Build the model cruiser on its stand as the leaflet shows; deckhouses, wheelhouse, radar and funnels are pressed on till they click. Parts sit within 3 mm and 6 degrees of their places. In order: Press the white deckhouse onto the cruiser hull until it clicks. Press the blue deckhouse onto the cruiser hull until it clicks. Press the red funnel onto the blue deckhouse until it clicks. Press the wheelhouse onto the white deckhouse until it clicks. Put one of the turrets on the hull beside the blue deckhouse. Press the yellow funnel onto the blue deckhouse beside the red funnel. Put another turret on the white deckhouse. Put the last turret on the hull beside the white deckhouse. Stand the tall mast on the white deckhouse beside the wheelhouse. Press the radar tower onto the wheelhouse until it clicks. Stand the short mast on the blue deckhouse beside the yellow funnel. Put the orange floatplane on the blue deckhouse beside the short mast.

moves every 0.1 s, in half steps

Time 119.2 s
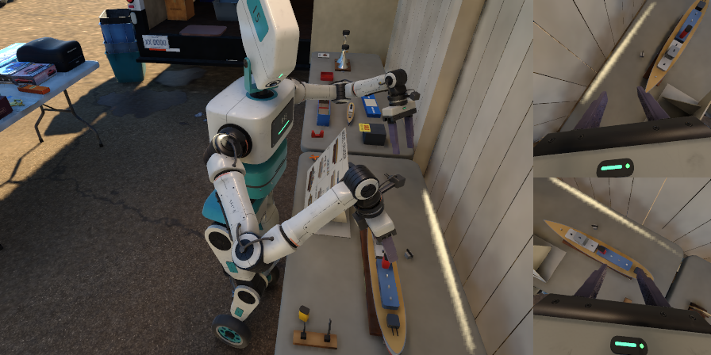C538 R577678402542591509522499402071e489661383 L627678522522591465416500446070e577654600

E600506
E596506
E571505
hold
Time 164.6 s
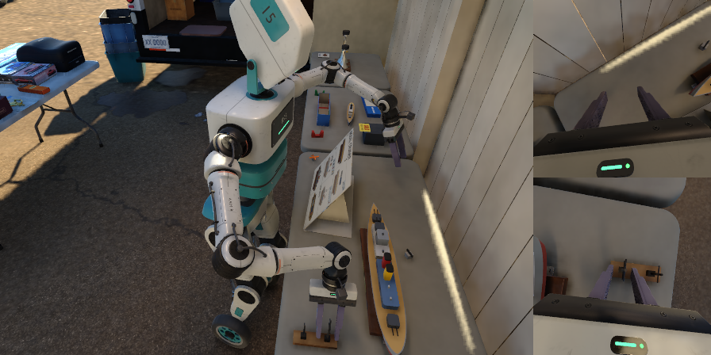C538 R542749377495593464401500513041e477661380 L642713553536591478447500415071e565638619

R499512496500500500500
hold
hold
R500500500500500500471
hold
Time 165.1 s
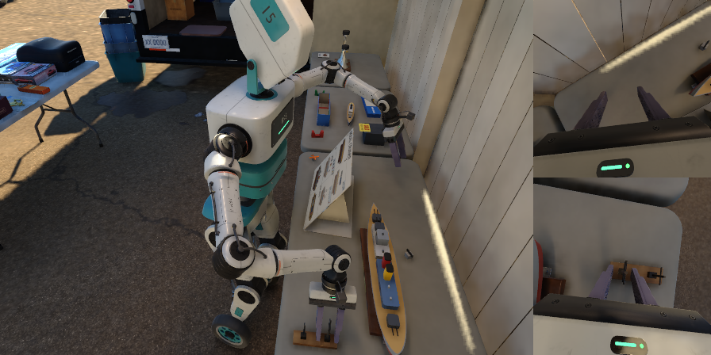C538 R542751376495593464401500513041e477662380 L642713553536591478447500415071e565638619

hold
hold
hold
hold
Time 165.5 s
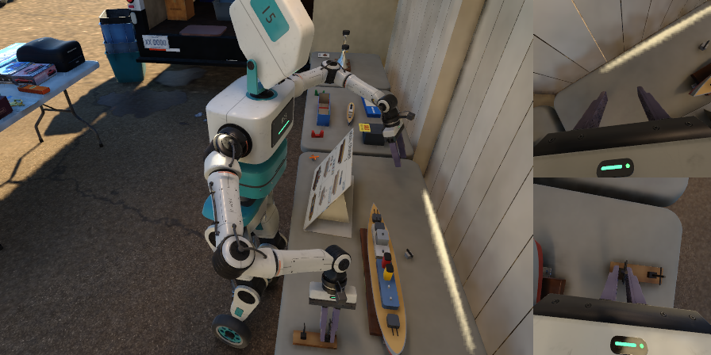C538 R542751376495593464401500513017e477662380 L642713553536591478447500415071e565638619

hold
R500500500500500500495
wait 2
R502484499e501484494
R503464500e497478492
R502436503500494500500
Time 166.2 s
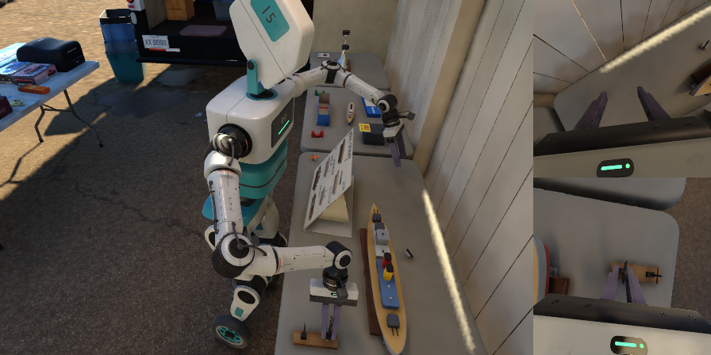C538 R542747376496593464401500513017e477659379 L642713553536591478447500415071e565638619

R504414505500486500500
R510406510500476500500
R516410516501468502500
R524420522501462502500
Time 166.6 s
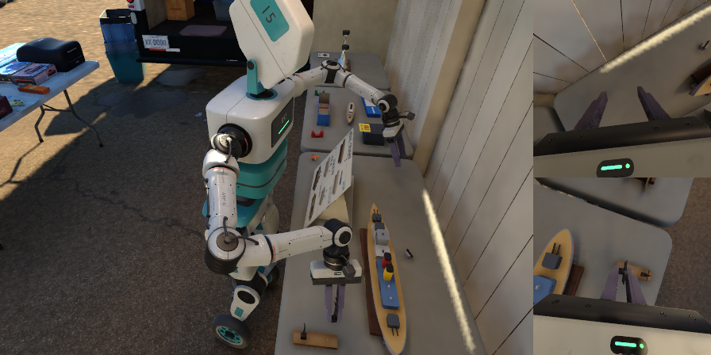C538 R545725379504593465400501492017e473652377 L642713553536591478447500415071e565638619

R531426532500462500500
R536434540498462501500
R542442548500462500500
R548454557501462502500
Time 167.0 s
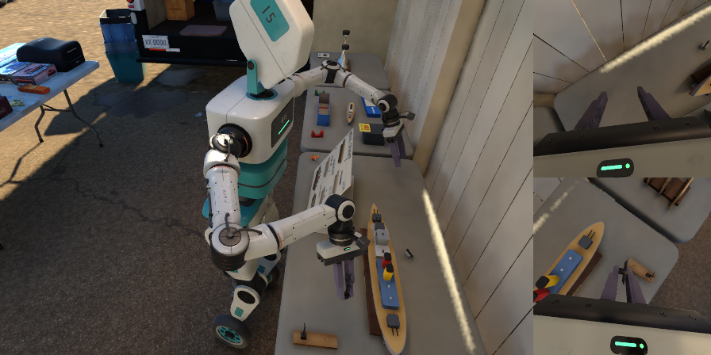C538 R553711389514593467407500463017e476648377 L642713553536591478447500415071e565638619

R552464559500462500500e547490508
R556474563500462500500 Le500492503
R556482568502462499500
R556490568502462499500
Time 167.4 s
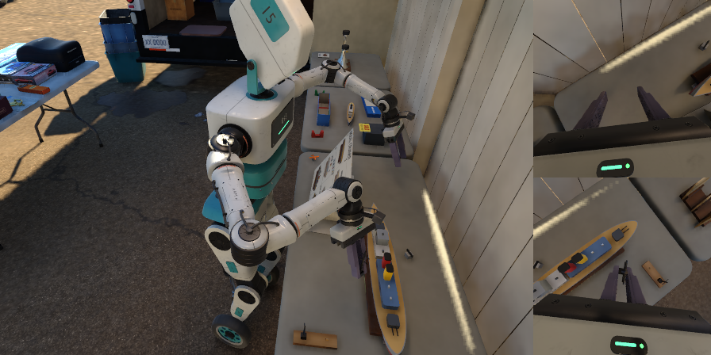C538 R565706403522593472422500437017e487647379 L642713553536591478447500415071e565638619

R556496568500462500500
R556500568500462500500
R557502570502462499500
R557506570502462499500
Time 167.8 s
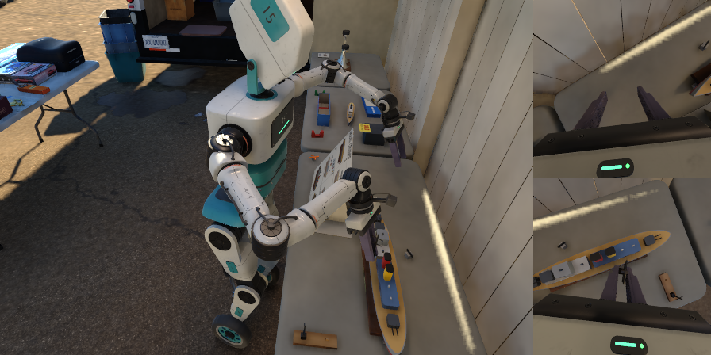C538 R576706417528594479440500420017e499649384 L642713553536591478447500415071e565638619

R556510568500462500500
R555516566499462498500
R554522567500464497500e540506528
R550536565502464499500
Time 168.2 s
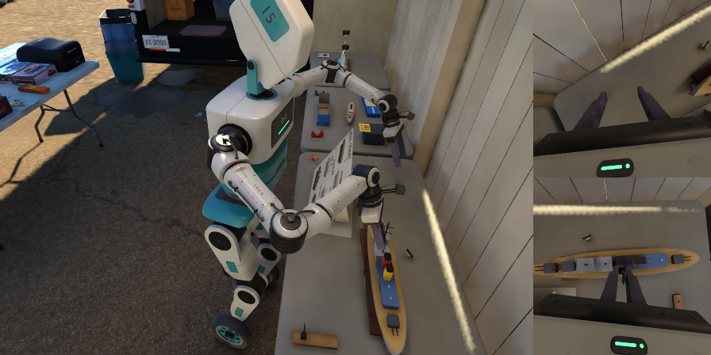C538 R590710433534594489469500405017e510650391 L642713553536591478447500415071e565638619

R545546559502464499500
R534558544502472499500
R521562526502482499500
R509550513
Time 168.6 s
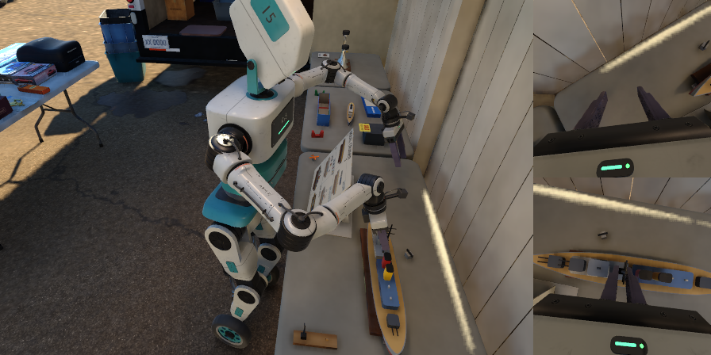C538 R596721441535594495486500401017e515656396 L642713553536591478447500415071e565637619

R504530505499498498500
R500514500
R497504500500500500500
R499500498
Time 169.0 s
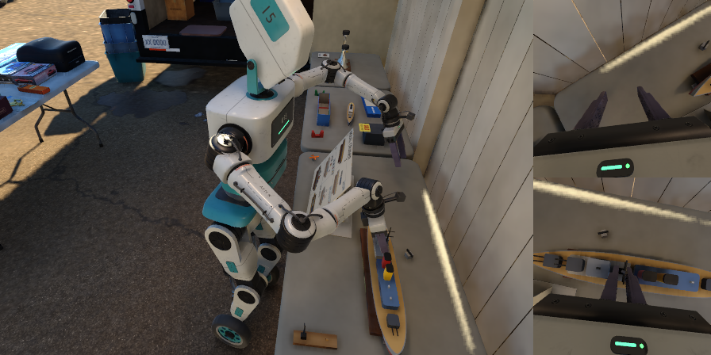C538 R597725442535593496487500401017e515658397 L642713553536591478447500415071e565637619

hold
hold
R498502501500502500500
R498506501
R500506500
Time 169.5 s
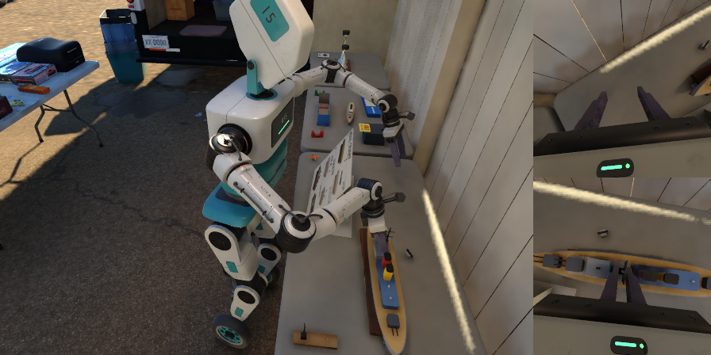C538 R596726442535593495486500401017e515658397 L642713553536591478447500415071e565637619

R500506500
R500508500
R500510500
R500510500
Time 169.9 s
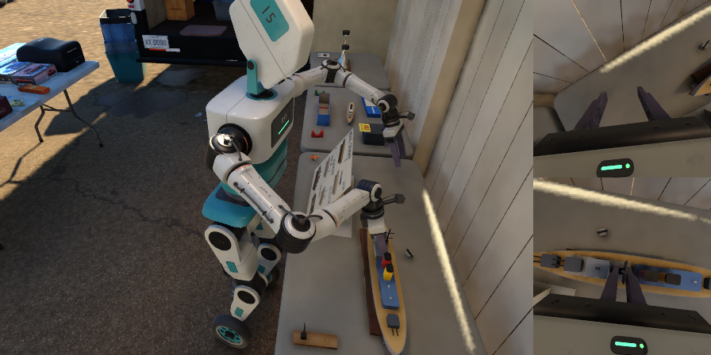C538 R596727442535593495487500401017e515659397 L642713553536591478447500415071e565637619

R500512500
R500510500
R500510500
hold
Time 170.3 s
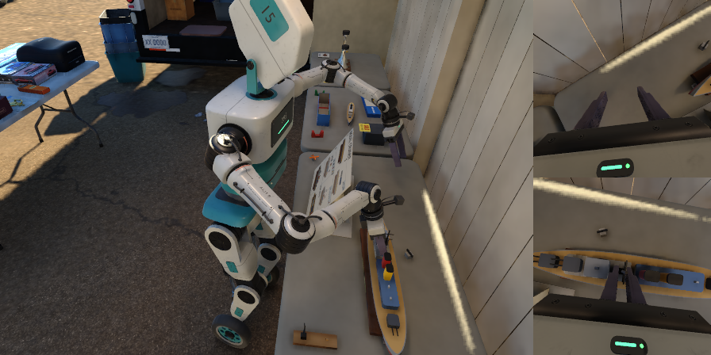C538 R596729442536593495487500401017e515659398 L642712553536591478447500415071e565637619

R500502500
hold
hold
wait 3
R500502500500500500511
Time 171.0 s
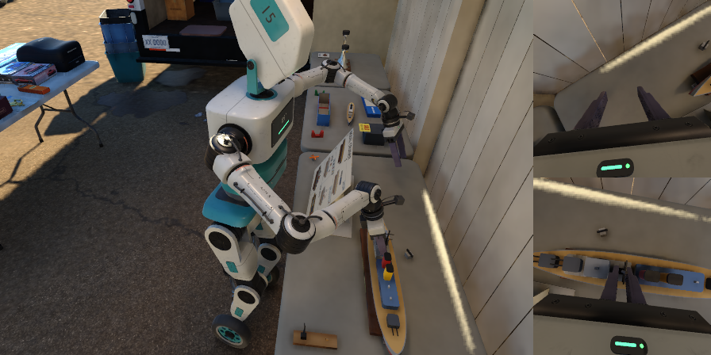C538 R596729442535593495486500401017e515659398 L642713553536591478447500415071e565637619

hold
hold
hold
R500500503
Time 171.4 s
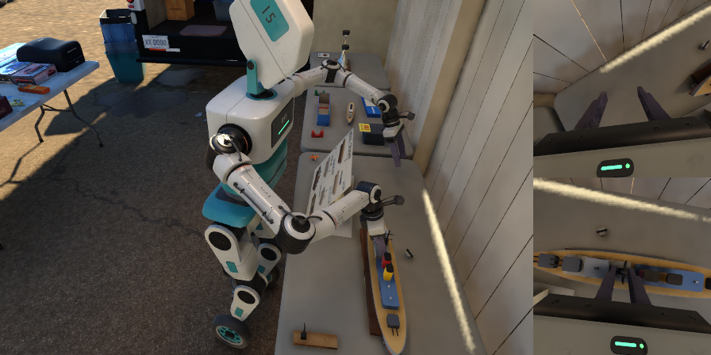C538 R596729442536593495486500401027e515659398 L642713553536591478447500415071e565637619

R497490502 L498504487
R491476501 L496508471500502500500
R481450501 L491516443500508500500
R471428501 L488522418500516500497
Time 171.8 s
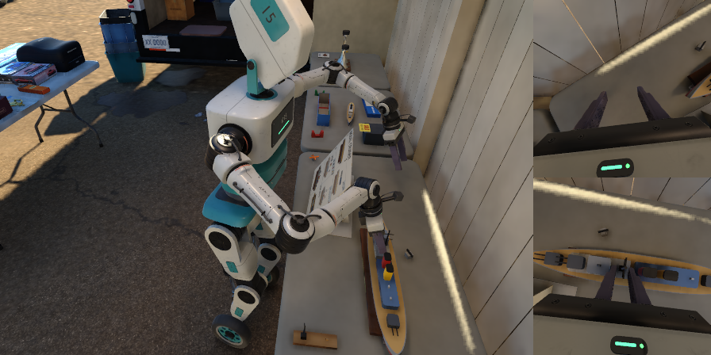C538 R594723443535593495487500401028e514657396 L641714546535591477445500416071e568638616

R459426488500502500500 L486526402500524500500
R445438471 L484528396500526500500
R435460451500502500500 L483528394500528500497e540510439
R432482436499502498510 L483528394499528498493e536512437
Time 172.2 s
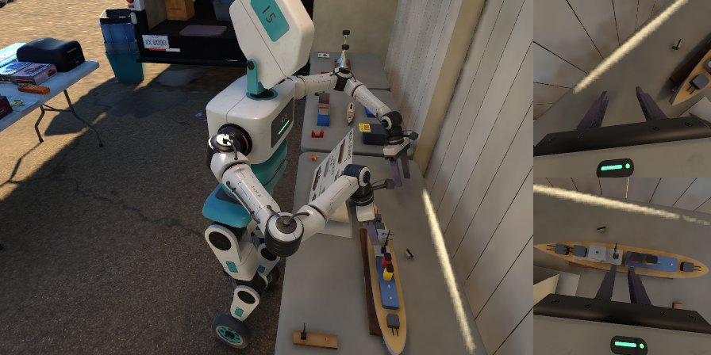C538 R583709437536593495485500401028e505651387 L637721524529591471430500428065e577641604

R432498426499502498500 L483526394499528498500e532514435
R437504420502504499521 L481528395500528500496e530516429
R448508414502504499500 L482530397500528500500
R461508408499502498520 L484530396498528501497
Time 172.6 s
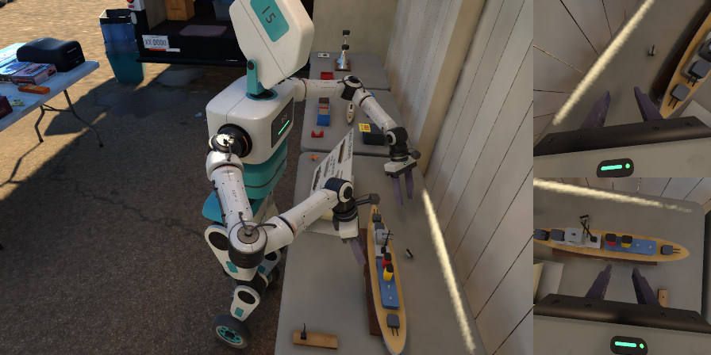C538 R569710419538592494483501401049e483649378 L634727500523591465416500445057e584645587

R474506403499502498500 L484530396497528500500
R482506400499504498510 L484532398499528498500
R492506397499504498500 L485534400499528498500
R498508398499504498500e460484496 L486536402500526500500
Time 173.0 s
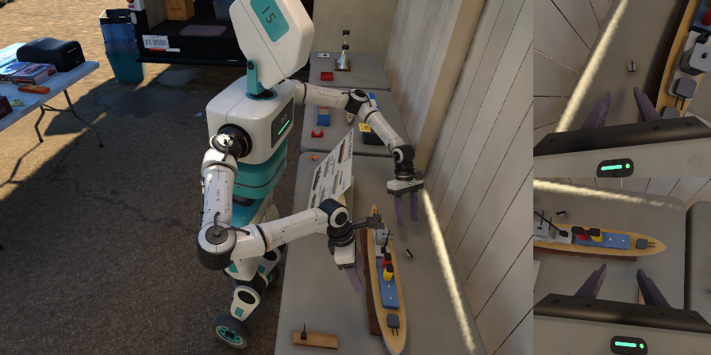C538 R565711397539592493481500402070e468646375 L630734478514591461406499465054e587652568

R502508400499504498500 L489538417500518500500
R506506402 L495538435499510498500
R508504415499502498500 L499532461499504498500
R507502431498502497500 L502524482
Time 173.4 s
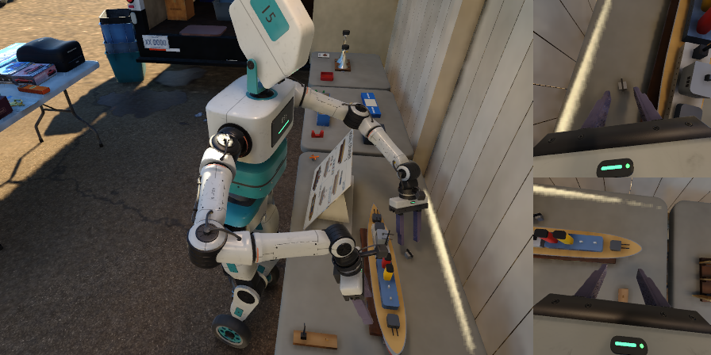C538 R566712376540591492479500402070e464644375 L628742463510591460403499474054e584658551

R505502452 L504512495
R503502470 L502504499
R503500488
hold
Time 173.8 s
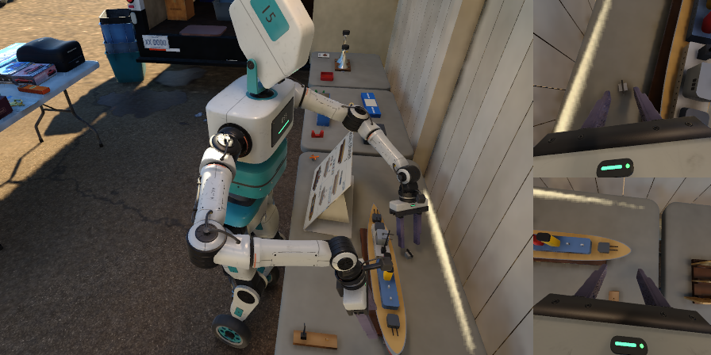C538 R567713369541591491479500402070e464645375 L629744462511591459404499474054e583659550

hold
L501510494500500500492
L501522487
L500532483
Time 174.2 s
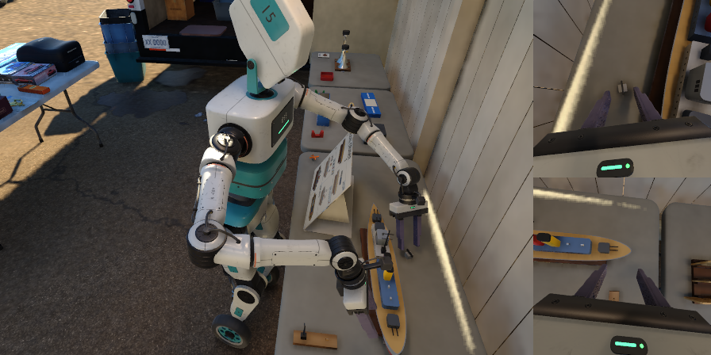C538 R567713369541591491479500402070e464645375 L629746461510591459403499474054e582660547

L503534480499500498500
L504530485
L503520490
L502510496
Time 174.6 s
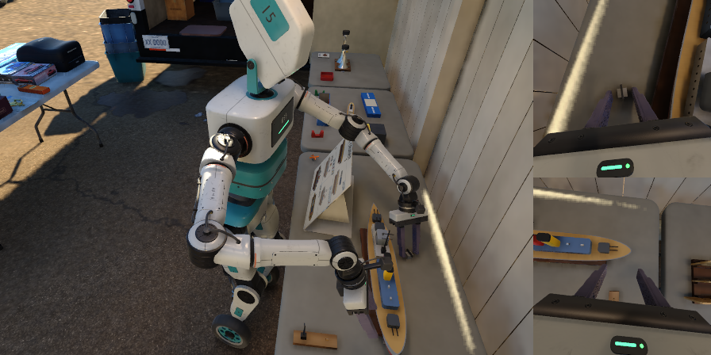C538 R567713369541591491479500402070e464645375 L629753458511591459403500474046e579664541

hold
hold
L500500500502500499464
hold
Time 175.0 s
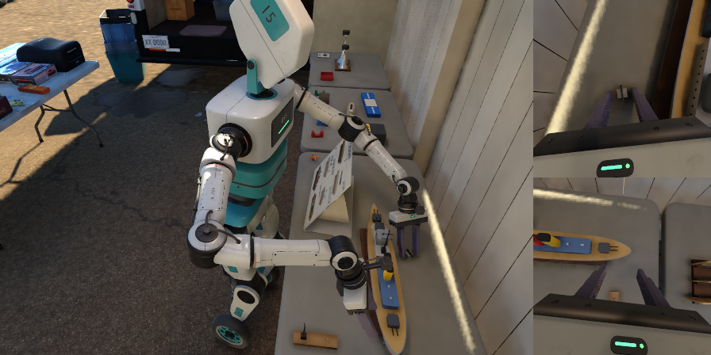C538 R567713369541591491479500402070e464645375 L629753458511591459403500474046e579664540

L500498500500500500500
hold
hold
hold
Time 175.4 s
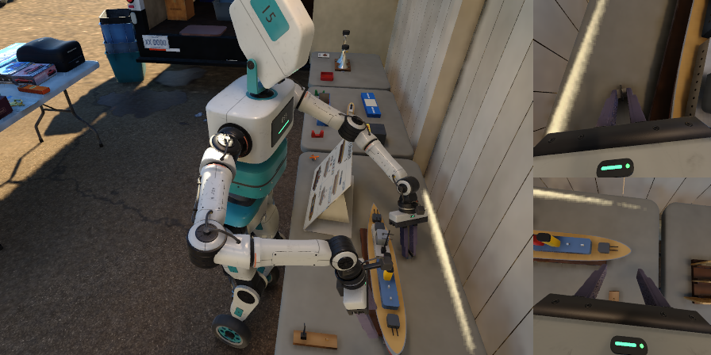C538 R567713369541591491479500402070e464645375 L629753458511591459403500474021e579664540

hold
hold
L500486500
L500466500500498500500
L501438502500492500500
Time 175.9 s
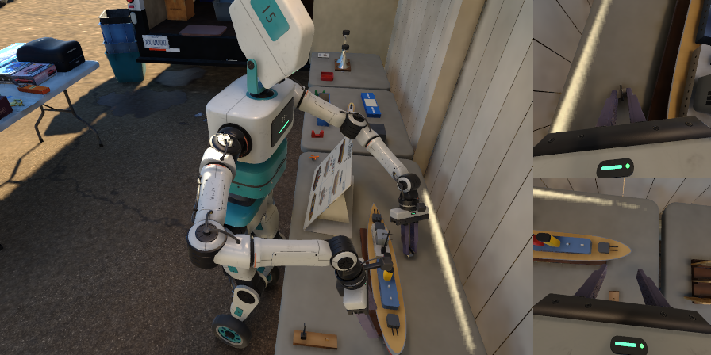C538 R567713369541591491479500402070e464645375 L629748457512591459404500472021e580662542

L500418503500484500500
L499414506501474502500
L497420507501466502500
L493424510500462500500
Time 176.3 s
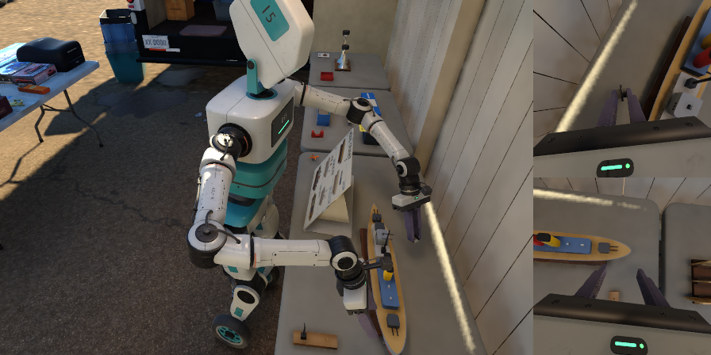C538 R567713369541591491479500402070e464645375 L629729459521591463412501453021e585650550

L489424515500462500500
L485428523500462503500
L477436529500462503500e507448527
L463456541500462500500
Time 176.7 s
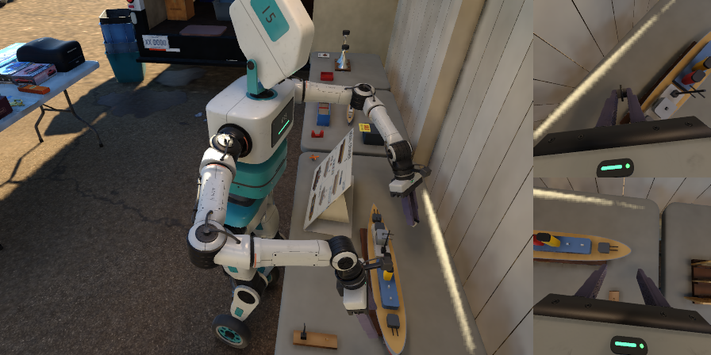C538 R567713369541591491479500402070e464645375 L626715463529590469427500432021e588639556

L452474549500460500500
L443488544501460502500
L436498531501462502500
L436502500501462502500
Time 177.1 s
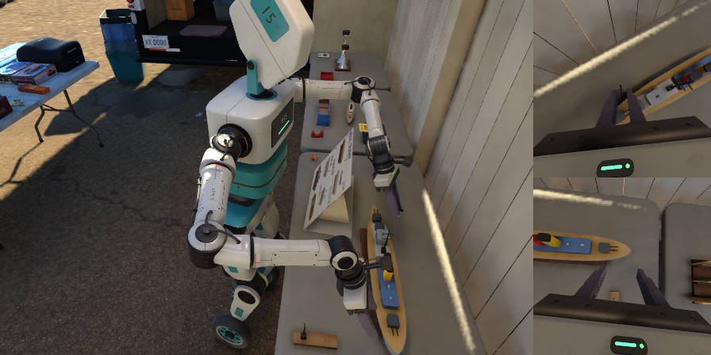C538 R567713369541591491479500402070e464645375 L612712473538590480453500412021e588634560

L441502469501462502500
L450504447501462502500
L458506439500464500500
L465510441500470500500
